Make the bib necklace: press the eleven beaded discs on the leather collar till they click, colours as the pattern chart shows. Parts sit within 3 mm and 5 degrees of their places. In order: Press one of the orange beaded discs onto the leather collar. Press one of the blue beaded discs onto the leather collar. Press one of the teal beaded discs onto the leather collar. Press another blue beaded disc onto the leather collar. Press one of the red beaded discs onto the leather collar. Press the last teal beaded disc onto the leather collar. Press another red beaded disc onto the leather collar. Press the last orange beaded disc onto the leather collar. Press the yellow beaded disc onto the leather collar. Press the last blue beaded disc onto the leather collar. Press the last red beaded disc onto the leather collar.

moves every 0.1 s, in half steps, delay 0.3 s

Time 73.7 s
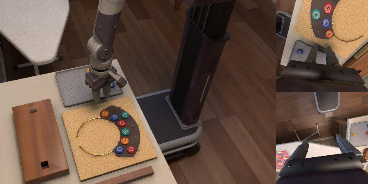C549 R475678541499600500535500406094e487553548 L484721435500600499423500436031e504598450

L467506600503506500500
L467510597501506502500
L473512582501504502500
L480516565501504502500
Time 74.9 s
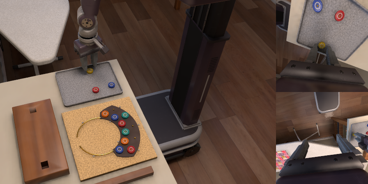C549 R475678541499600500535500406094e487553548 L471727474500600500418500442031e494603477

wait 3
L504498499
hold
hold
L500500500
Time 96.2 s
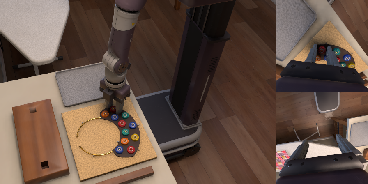C549 R475678540499600500535500406094e487552547 L497730426500600500581500442032e515606441

L527420525
L540422534
L548432540
L551448543
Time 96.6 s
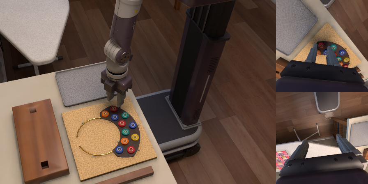C549 R475678541499600500535500406094e487552547 L499717427499600499581500442032e517591443

L543466537
L530480529
L517492517
hold
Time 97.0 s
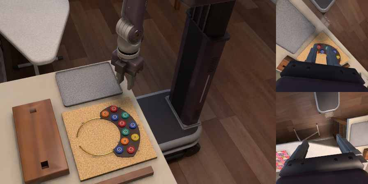C549 R475678541499600500535500406094e487552547 L507705434499600499581500442032e522580447

hold
hold
hold
hold
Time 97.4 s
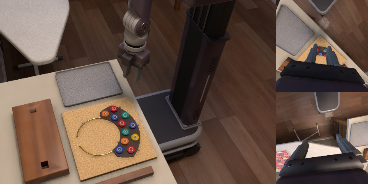C549 R475678541499600500535500406094e487553547 L511702438500600500581500441032e524577449

hold
hold
hold
hold
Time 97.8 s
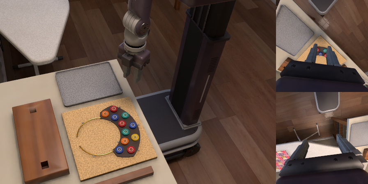C549 R475678541499600500535500406094e487552547 L511702438500600500581500442032e524577449

hold
hold
hold
hold
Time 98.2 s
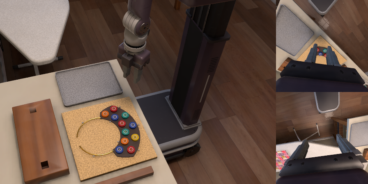C549 R475678541499600500535500406094e487552547 L511703438500600500581500442032e524577449

done
